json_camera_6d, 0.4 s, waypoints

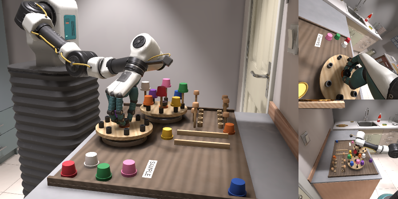R -71 57 863, -1 97 26, -65 19 -73, 19, tips 16 29 124, 24 62 125, 6 64 125, -10 43 56, -22 42 51. Base. Camera 350, 0 -96 -26
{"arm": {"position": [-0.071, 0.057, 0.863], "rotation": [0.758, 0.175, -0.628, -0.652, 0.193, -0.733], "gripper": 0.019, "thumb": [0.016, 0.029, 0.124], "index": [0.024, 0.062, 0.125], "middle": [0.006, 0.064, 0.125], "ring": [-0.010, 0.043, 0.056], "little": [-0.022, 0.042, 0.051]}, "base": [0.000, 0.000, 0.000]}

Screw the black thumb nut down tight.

{"arm": {"position": [-0.071, 0.056, 0.862], "rotation": [0.699, 0.193, -0.688, -0.715, 0.178, -0.676], "gripper": 0.005, "thumb": [0.022, 0.063, 0.109], "index": [0.021, 0.046, 0.119], "middle": [0.005, 0.047, 0.117], "ring": [-0.010, 0.043, 0.056], "little": [-0.021, 0.042, 0.051]}, "base": [0.000, 0.000, 0.000]}
